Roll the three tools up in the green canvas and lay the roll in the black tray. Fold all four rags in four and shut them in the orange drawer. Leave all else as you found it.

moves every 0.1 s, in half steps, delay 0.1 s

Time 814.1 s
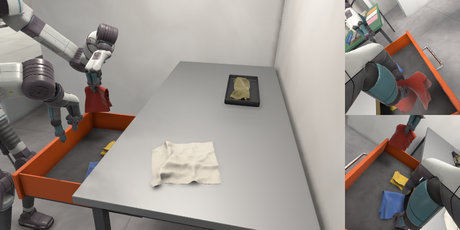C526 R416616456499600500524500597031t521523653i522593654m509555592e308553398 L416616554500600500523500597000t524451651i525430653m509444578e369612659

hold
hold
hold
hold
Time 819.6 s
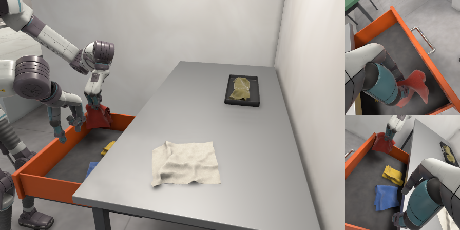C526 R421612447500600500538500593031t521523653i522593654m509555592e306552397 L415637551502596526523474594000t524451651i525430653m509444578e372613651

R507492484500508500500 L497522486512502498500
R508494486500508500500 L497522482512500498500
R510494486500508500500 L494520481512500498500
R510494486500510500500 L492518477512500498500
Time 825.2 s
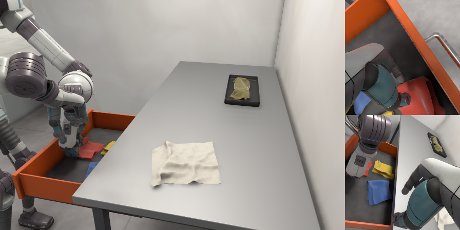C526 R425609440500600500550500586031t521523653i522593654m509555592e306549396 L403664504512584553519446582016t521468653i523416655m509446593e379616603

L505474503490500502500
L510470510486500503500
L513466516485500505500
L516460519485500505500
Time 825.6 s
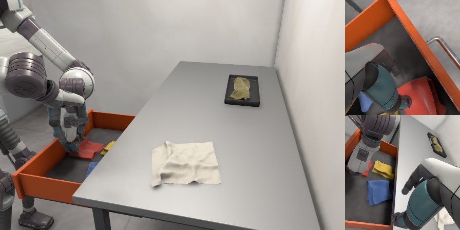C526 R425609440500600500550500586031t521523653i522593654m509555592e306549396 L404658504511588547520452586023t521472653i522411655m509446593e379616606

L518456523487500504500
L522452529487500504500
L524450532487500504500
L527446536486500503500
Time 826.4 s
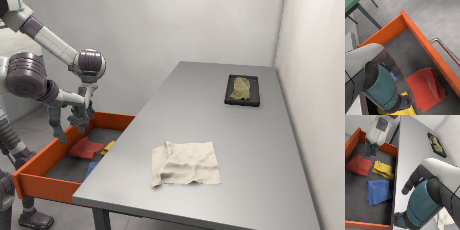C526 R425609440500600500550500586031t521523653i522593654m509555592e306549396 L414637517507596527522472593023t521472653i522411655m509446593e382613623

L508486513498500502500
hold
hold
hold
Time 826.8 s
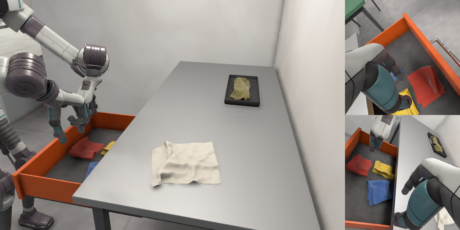C526 R425609440500600500550500586031t521523653i522593654m509555592e306549396 L416633520506597525523474594023t521472653i522411655m509446593e383611627

hold
L488520500496498503500t500502500i500499500
L478538500493498505500t500501500
L472548503491500508500t500503500i499497500
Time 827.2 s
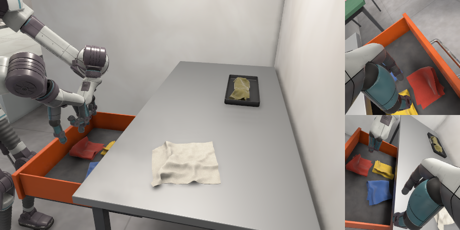C526 R425609440500600500550500586031t521523653i522593654m509555592e306549396 L414636520504597524522476594024t521473653i522411655m509446593e382612627

L474544505490500510500t500501500i499499500
R500498500 L476546502490498510500t500504500i499497500
L476546502490498510500t500501500i500499500
L478542502489500508500t501504500i500496500
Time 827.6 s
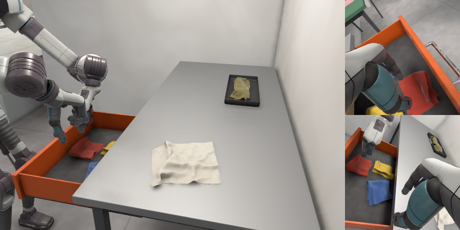C526 R425609440500600500550500586031t521523653i522593654m509555592e306549396 L409645520498599517523484596028t521476653i522408655m509446593e375618631

L480542504489500508500t500501500i500499500
L482540503491500508500t500504500i499497500
L485540505492498510500t500501500i500499500
L487538504490498510500t500504500i500496500
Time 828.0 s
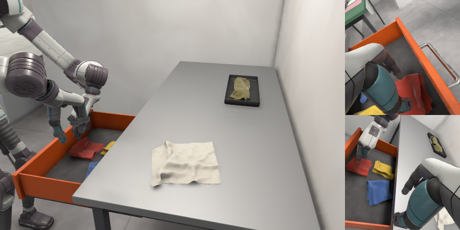C526 R425609440500600500550500586031t521523653i522593654m509555592e305549396 L404654520492599510524492597032t521479653i521406655m509446593e368622634

L487538504491500508500
L489538504495500505500t500503500
L491538504
L491540504
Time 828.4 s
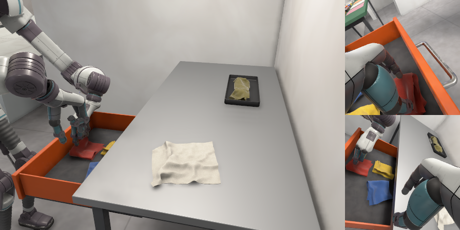C526 R425609440500600500550500586031t521523653i522593654m509555592e305549396 L402662521487599505523498597037t521482653i522402655m509446593e363626637

L490540502
L490536502
L492532501
L494526503
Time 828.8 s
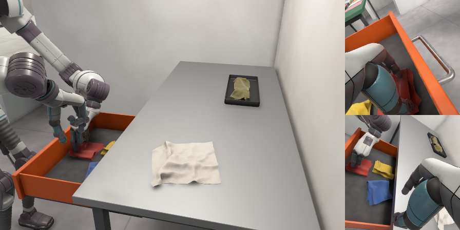C526 R425609440500600500550500586031t521523653i522593654m509555592e305549396 L400670521486599505523498597037t521482653i522402655m509446593e360627637

L496518501
hold
hold
Li500499499
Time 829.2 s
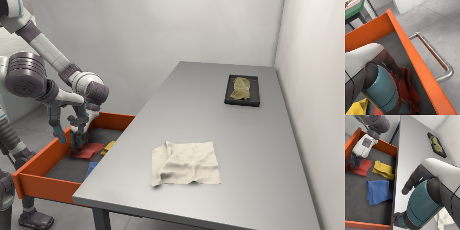C526 R425609440500600500550500586031t521523653i522593654m509555592e306549396 L399672521487599506523497597037t521482653i522402655m509446593e359628638

hold
hold
Lt501501500
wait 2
L500494502i500499501
L502480502
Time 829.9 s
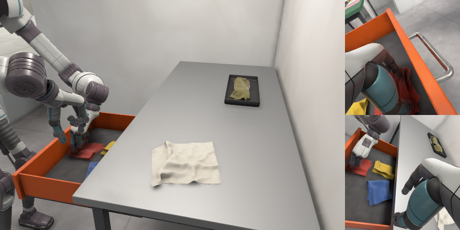C526 R425609440500600500550500586031t521523653i522593654m509555592e306549396 L399672521487599506523497597038t521483653i522402654m509446593e359628637

L504460499i500500501
L506448497i500501500
L505450495t500499500
L507462495
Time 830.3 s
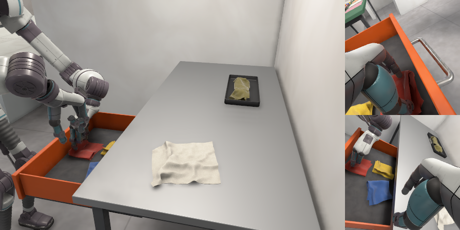C526 R425609440500600500550500586031t521523653i522593654m509555592e306549396 L400665521487599505523498597039t522483653i521401655m509446593e361627638

L515476491499500496500
L524488485497500494500i500501500
L535496479497500492500
L546498473499500492500
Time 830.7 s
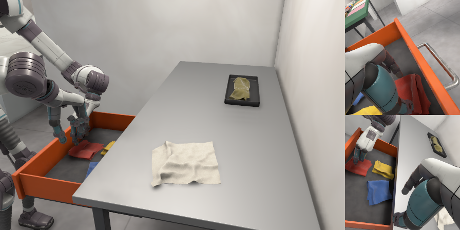C526 R425609440500600500550500586031t521523653i522593654m509555592e306549396 L403659519489599504523498597038t522482653i522402655m509446593e364625636

L555498468499500492500
L558498463499500492500t500499500i500501500
L562498462498500490500t500497500i500504500m500500499
L560498463498500490500t500499500i500501500m500499500
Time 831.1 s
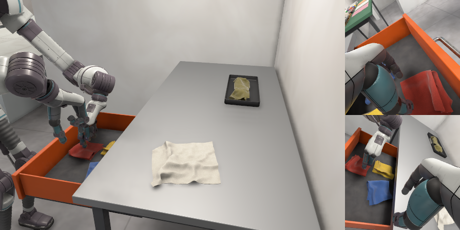C526 R425609440500600500550500586031t521523653i522593654m509555592e306549396 L414659513494600503523498597037t522482653i522403655m509446593e369623629

L557498467498500490500
L549498469496500491500t499500500m500500501
L536498475496500491500
L525500481499500492500
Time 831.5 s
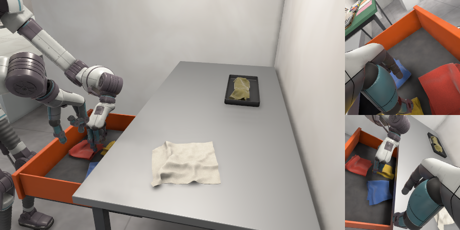C526 R425609440500600500550500586031t521523653i522593654m509555592e306549396 L426659506500600502523498597036t521481653i522404655m509445593e375620621

L514508487499500494500
L506518491t501500500
L501532494
L501542496
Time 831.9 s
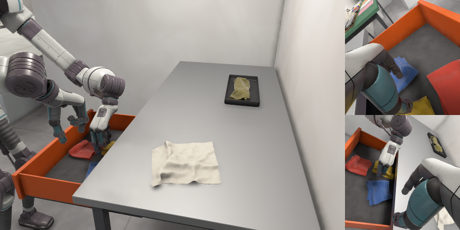C526 R425609440500600500550500586031t521523653i522593654m509555592e306549396 L430660503504600501523498597036t521481653i522404655m509446593e376619618

L501548496
L501546496
L501536496
L502524498
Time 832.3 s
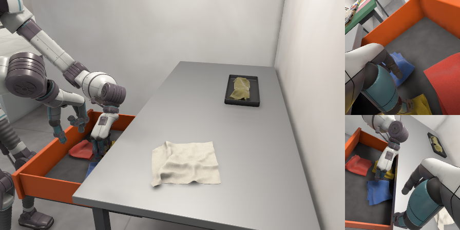C526 R425609440500600500550500586031t521523653i522593654m509555592e306549396 L430669502503600501523498597036t522481653i522404655m509446593e374621616

L500514500
hold
hold
L500504500t500499501
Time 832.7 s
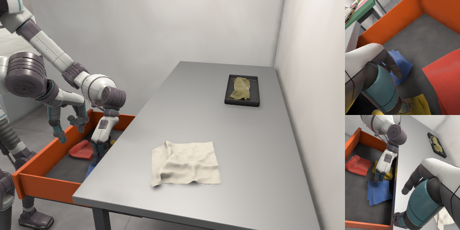C526 R425609440500600500550500586031t521523653i522593654m509555592e305549396 L430672501504600501523498597035t521481653i522404655m509446593e373621615

L500494500
L498484502
L499466504
L496450503
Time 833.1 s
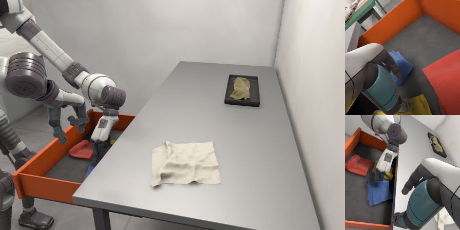C526 R425609440500600500550500586031t521523653i522593654m509555592e306549396 L430671501504600501523498597035t521480654i522404655m509446593e373621616

L496442503
L494444503i500501500
L495448505502500502500
L495452507t500500499
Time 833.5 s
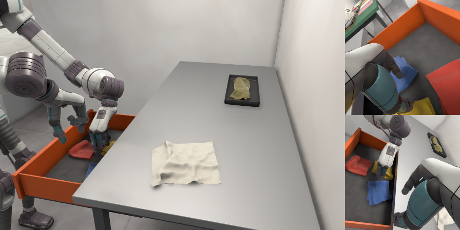C526 R425609440500600500550500586031t521523653i522593654m509555592e305549396 L429660502504600501523498597034t521480654i522404655m509446593e375619618

L496454511504500501500
L497454515t500499500i500501500
L495452517504500501500
L494454521t500499500i500501500
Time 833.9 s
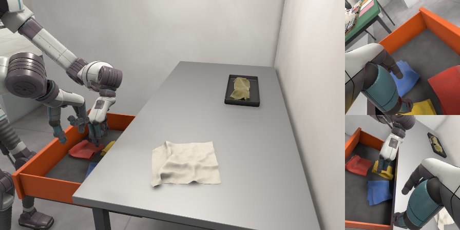C526 R425609440500600500550500586031t521523653i522593654m509555592e306549396 L428650504504600503523496597034t521479653i522405655m509446593e378617619

L494452523504500501500
L495452527505500503500t500499500i500501500
L496452531
L496452531502500502500t500499500i500501500
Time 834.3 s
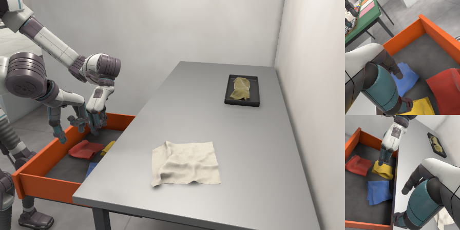C526 R425609440500600500550500586031t521523653i522593654m509555592e305549396 L427640509503600506523494597032t522478653i522405655m509446593e381614623

L494452534504500501500i500501500
L494454534
L496472521502500502500
L499490508502500502500
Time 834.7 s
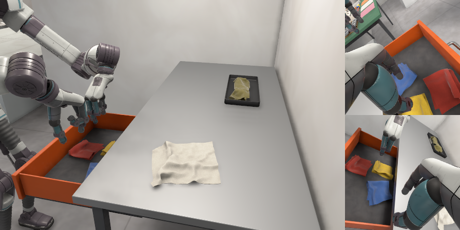C526 R425609440500600500550500586031t521523653i522593654m509555592e305549396 L426630516503600508523492597031t522477653i522406655m509446593e383611628

hold
hold
hold
hold
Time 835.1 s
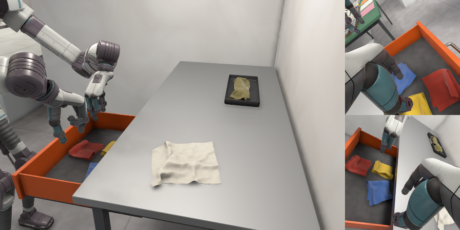C526 R425609440500600500550500586031t521523653i522593654m509555592e306549396 L426628517502600508523491597031t522477653i522406655m509446593e383610628

R500496500 L500498500
Re500502498 L500496500e501508496
Re499508494 L500496500e507518495
R500500500e501518492 Le513526496
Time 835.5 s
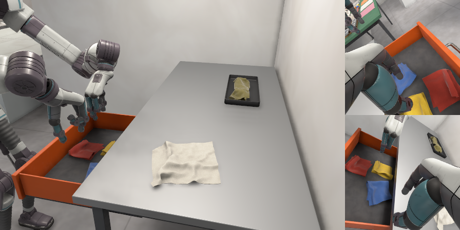C526 R425608440500600500550500586031t521523653i522593654m509555592e306549396 L425628517502600508523491597031t522477653i522406655m509446593e383610628

Re500524490 Le517528495
Re500528490 Le521532492
Re501532492 L500496500e523536492
Re502536491 Le524538489
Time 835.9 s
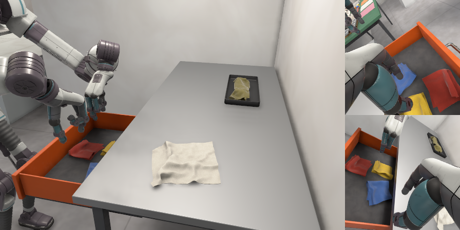C526 R425609440500600500551500586031t521523653i522593654m509555592e306554394 L425628517502600508523491597031t522477653i522406655m509446593e386617627

Re502534491 Le524536489
Re503536493 Le524536487
R500500500e503536493 L500500500e522536488
Re505534495 Le520534488
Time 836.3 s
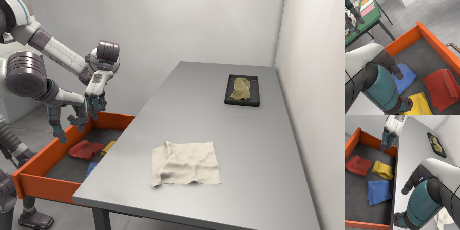C526 R425608440500600500551500586031t521523653i522593654m509555592e306561392 L425628517502600508523491597031t522477653i522406655m509446593e391625625

R500502500e505530495 Le518528489
Re504524497 L500500500e517522491
R500502500e504520497 Le513518492
R500502500e506516499 L500504500
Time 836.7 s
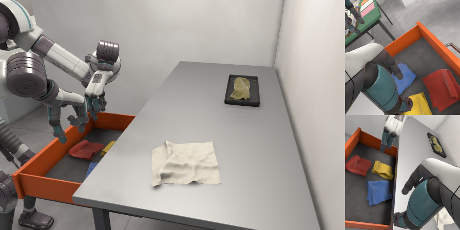C526 R425608440500600500551500586031t521523653i522593654m509555592e307567391 L425628517502600508523491597031t522477653i522406655m509446593e395631623

Re502510500
hold
hold
hold
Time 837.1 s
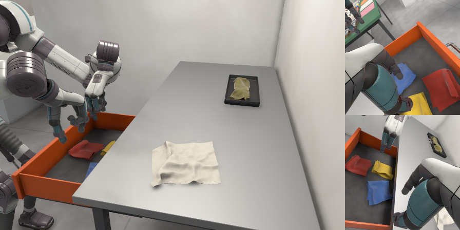C526 R425608440500600500551500586031t521523653i522593654m509555592e307569391 L426628517502600508523491597031t522477653i522406655m509446593e396633622

hold
R521502494500508500500 L506494501498492500500
R541502488498514500500t500501500 L513488502496482501500t500501500
R550504487500518500500 L517486503496478499500
